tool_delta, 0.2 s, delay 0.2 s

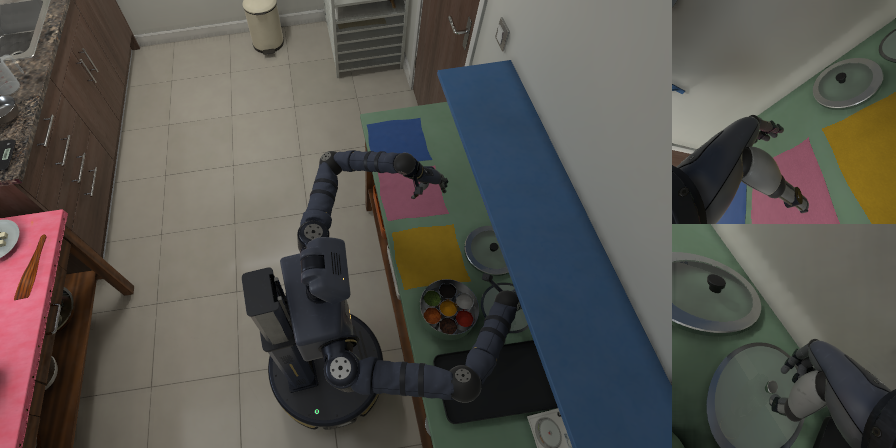R 526 1549 566, 0 100 0, 84 0 55, 22, tips 15 21 124, 15 72 125, 6 43 74, -10 40 67, -21 40 59. L 264 1425 954, 0 100 0, -97 0 -23, 96, tips 15 12 123, 21 -106 124, 4 -106 125, -13 -107 122, -28 -104 102. Base. Camera 2378, -5 86 50, 100 6 0

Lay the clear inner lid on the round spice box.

R500500509500500500499t500500500i500500500m500501500r500500500l500500500
